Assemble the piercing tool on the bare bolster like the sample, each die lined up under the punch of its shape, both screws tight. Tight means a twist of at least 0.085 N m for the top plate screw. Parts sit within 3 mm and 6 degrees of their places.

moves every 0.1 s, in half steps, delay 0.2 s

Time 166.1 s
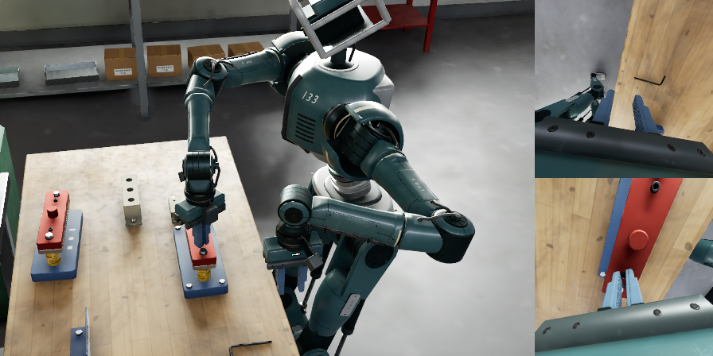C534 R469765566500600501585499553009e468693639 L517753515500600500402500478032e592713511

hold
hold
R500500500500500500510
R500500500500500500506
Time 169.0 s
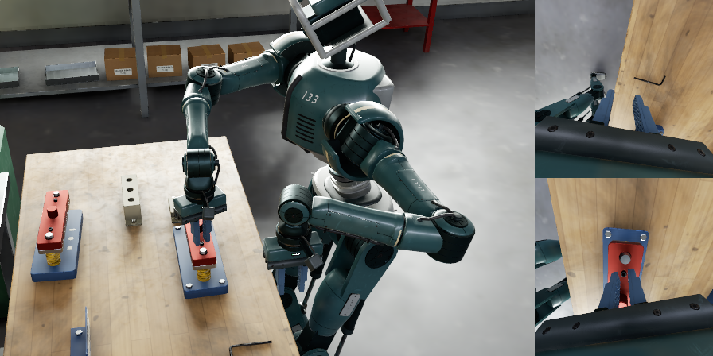C534 R469763566500600501425501433015e466701640 L517753515500600500402500478032e592713511

R500500500502390498500
R500500500502390498500
R500500500500390498500
R500500500500390498500
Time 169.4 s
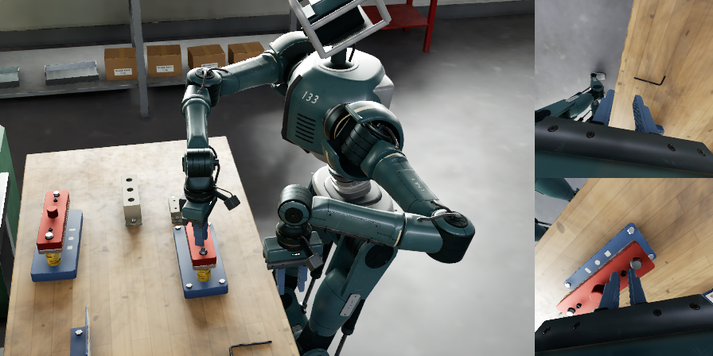C534 R469763566500600501495501400015e466702640 L517753515500600500402500478032e592713511

R500500500500390500500
R500500500500390500500
R500500500500390500500
R500502500502398498500
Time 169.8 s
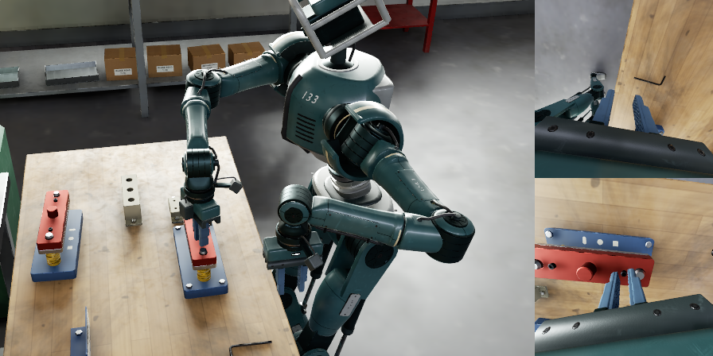C534 R469763566500600501568500427015e465703641 L517753515500600500402500478032e592713511

R500506500502434498500
R500512500500474500500
hold
R500504500500500500500
